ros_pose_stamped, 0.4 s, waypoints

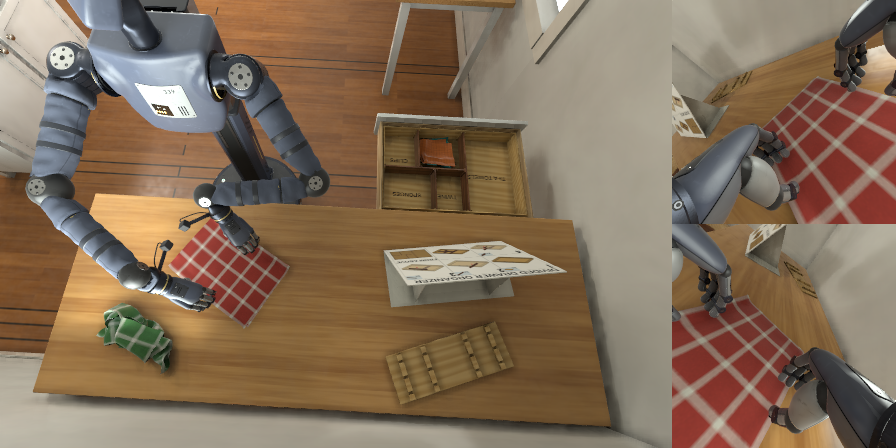R 606 75 193, -3 4 -100, 35 94 3, 36, tips 15 21 125, 21 73 126, 4 72 126, -12 73 121, -27 75 109. L 447 173 192, 5 -2 -100, -70 -72 -2, 36, tips 15 -21 124, 21 -73 125, 4 -72 126, -13 -73 122, -28 -74 109. Base. Camera 681 488 1202, -30 0 -95, -5 100 1
right_pose: {position: {x: 0.6057, y: 0.0753, z: 0.1926}, orientation: {x: -0.176, y: -0.984, z: -0.019, w: 0.019}}
right_gripper: {position: 0.0362}
right_thumb: {thumb_x: 0.0149, thumb_y: 0.0211, thumb_z: 0.1248}
right_index: {index_x: 0.0207, index_y: 0.0726, index_z: 0.1258}
right_middle: {middle_x: 0.0037, middle_y: 0.0720, middle_z: 0.1256}
right_ring: {ring_x: -0.0122, ring_y: 0.0726, ring_z: 0.1213}
right_little: {little_x: -0.0274, little_y: 0.0750, little_z: 0.1089}
left_pose: {position: {x: 0.4473, y: 0.1729, z: 0.1916}, orientation: {x: -0.926, y: 0.376, z: -0.024, w: 0.001}}
left_gripper: {position: 0.0361}
left_thumb: {thumb_x: 0.0149, thumb_y: -0.0212, thumb_z: 0.1244}
left_index: {index_x: 0.0208, index_y: -0.0727, index_z: 0.1254}
left_middle: {middle_x: 0.0037, middle_y: -0.0721, middle_z: 0.1257}
left_ring: {ring_x: -0.0125, ring_y: -0.0729, ring_z: 0.1220}
left_little: {little_x: -0.0275, little_y: -0.0744, little_z: 0.1090}
base: {forward: 0.0000, left: 0.0000, turn_left: 0.000}

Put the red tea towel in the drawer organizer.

right_pose: {position: {x: 0.5965, y: 0.0808, z: 0.1625}, orientation: {x: -0.176, y: -0.984, z: -0.019, w: 0.020}}
right_gripper: {position: 0.0364}
right_thumb: {thumb_x: 0.0156, thumb_y: 0.0214, thumb_z: 0.1248}
right_index: {index_x: 0.0207, index_y: 0.0733, index_z: 0.1258}
right_ring: {ring_x: -0.0122, ring_y: 0.0727, ring_z: 0.1213}
right_little: {little_x: -0.0274, little_y: 0.0752, little_z: 0.1089}
left_pose: {position: {x: 0.4430, y: 0.1759, z: 0.1608}, orientation: {x: -0.927, y: 0.376, z: -0.024, w: 0.001}}
left_gripper: {position: 0.0364}
left_thumb: {thumb_x: 0.0150, thumb_y: -0.0210, thumb_z: 0.1244}
left_index: {index_x: 0.0212, index_y: -0.0720, index_z: 0.1252}
left_little: {little_x: -0.0276, little_y: -0.0745, little_z: 0.1090}
